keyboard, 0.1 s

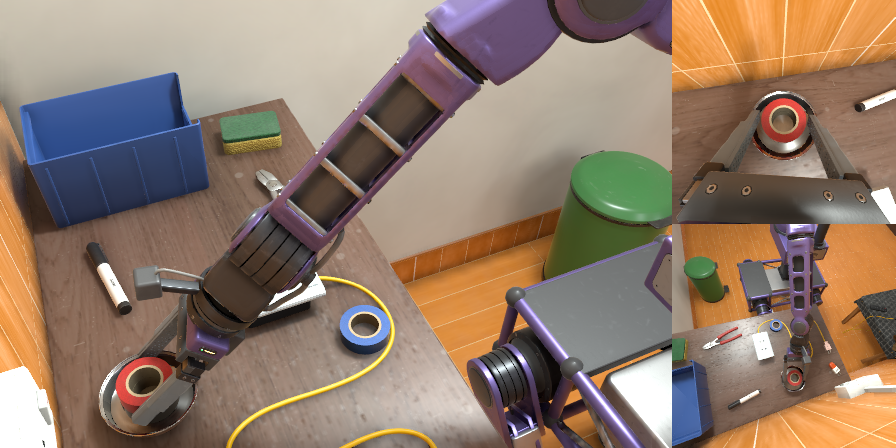R -214 646 413, -63 77 -9, -13 1 99, 71. Camera 1414, -1 70 71, 100 1 0

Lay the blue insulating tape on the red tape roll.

> d3 r8 w1 z9
